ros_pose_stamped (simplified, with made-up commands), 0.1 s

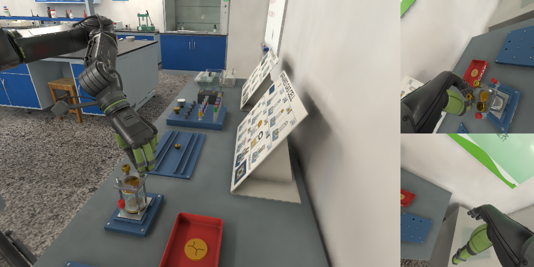R 501 -147 423, 0 0 -100, 100 0 0, 96, tips 15 -12 123, 21 106 124, 4 106 125, -13 107 122, -28 104 102. L 470 283 134, 11 8 -99, -95 29 -8, 10, tips 15 -34 124, 24 -60 126, 6 -59 125, -10 -41 57, -22 -41 51. Base. Camera 787 -55 467, -38 79 -48, 90 44 1
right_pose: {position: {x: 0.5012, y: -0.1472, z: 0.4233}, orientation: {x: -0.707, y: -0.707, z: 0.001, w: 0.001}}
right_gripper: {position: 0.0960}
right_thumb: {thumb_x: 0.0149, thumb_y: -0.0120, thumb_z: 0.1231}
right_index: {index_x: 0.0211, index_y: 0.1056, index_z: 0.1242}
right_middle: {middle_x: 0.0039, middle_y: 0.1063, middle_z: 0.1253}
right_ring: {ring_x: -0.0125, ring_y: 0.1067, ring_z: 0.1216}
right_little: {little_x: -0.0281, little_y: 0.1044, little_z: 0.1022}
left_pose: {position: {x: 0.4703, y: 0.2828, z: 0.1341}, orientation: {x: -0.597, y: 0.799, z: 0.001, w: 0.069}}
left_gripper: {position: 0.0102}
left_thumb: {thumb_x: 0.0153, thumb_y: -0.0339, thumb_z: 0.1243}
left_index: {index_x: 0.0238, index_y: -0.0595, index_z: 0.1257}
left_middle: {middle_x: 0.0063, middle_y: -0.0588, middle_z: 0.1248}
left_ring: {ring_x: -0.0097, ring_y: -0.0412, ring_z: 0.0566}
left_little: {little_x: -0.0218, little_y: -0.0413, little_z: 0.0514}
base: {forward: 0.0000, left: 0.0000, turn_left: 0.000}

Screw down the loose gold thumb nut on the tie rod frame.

right_pose: {position: {x: 0.5017, y: -0.1477, z: 0.4232}, orientation: {x: -0.707, y: -0.707, z: 0.001, w: 0.002}}
left_pose: {position: {x: 0.4712, y: 0.2843, z: 0.1337}, orientation: {x: -0.484, y: 0.873, z: -0.010, w: 0.064}}
left_gripper: {position: 0.0000}
left_thumb: {thumb_x: 0.0157, thumb_y: -0.0501, thumb_z: 0.1191}
left_index: {index_x: 0.0217, index_y: -0.0486, index_z: 0.1217}
left_middle: {middle_x: 0.0060, middle_y: -0.0519, middle_z: 0.1217}
left_ring: {ring_x: -0.0098, ring_y: -0.0428, ring_z: 0.0560}
left_little: {little_x: -0.0217, little_y: -0.0421, little_z: 0.0507}
base: {forward: 0.0000, left: -0.0001, turn_left: 0.000}
